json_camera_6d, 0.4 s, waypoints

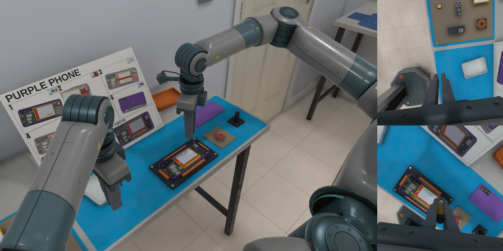R 5 20 914, -1 75 66, 29 -63 72, 14. L -174 177 662, 0 75 66, -70 -47 54, 9. Base. Camera 1545, 0 -75 -66
{"right": {"position": [0.005, 0.020, 0.914], "rotation": [-0.958, -0.199, 0.206, 0.286, -0.632, 0.720], "gripper": 0.014}, "left": {"position": [-0.174, 0.177, 0.662], "rotation": [-0.713, 0.459, -0.530, -0.701, -0.470, 0.536], "gripper": 0.009}, "base": [0.000, 0.000, 0.000]}

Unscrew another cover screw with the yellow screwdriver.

{"right": {"position": [0.005, 0.025, 0.918], "rotation": [-1.000, 0.003, -0.009, -0.009, -0.654, 0.756], "gripper": 0.000}, "left": {"position": [-0.175, 0.177, 0.663], "rotation": [-0.713, 0.459, -0.530, -0.701, -0.470, 0.537], "gripper": 0.010}, "base": [0.000, 0.000, 0.000]}
